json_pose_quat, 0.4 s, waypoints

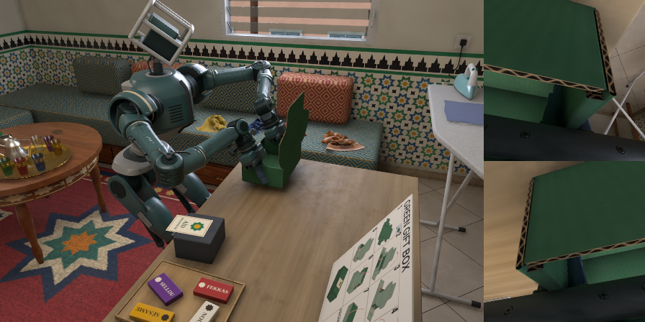R 511 -113 45, 50 -1 -87, 3 100 0, 10. L 518 122 46, 49 0 -87, 2 100 0, 9. Base. Camera 883 -1191 725, -35 81 -47, 92 38 -2
{"right": {"position": [0.511, -0.113, 0.045], "rotation": [0.258, 0.013, 0.966, -0.003], "gripper": 0.010}, "left": {"position": [0.518, 0.122, 0.046], "rotation": [0.254, 0.009, 0.967, 0.000], "gripper": 0.009}, "base": [0.000, 0.000, 0.000]}

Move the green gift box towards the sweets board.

{"right": {"position": [0.511, -0.112, 0.046], "rotation": [0.259, 0.016, 0.966, -0.003], "gripper": 0.007}, "left": {"position": [0.517, 0.120, 0.046], "rotation": [0.254, 0.011, 0.967, -0.002], "gripper": 0.007}, "base": [0.011, -0.058, 0.006]}
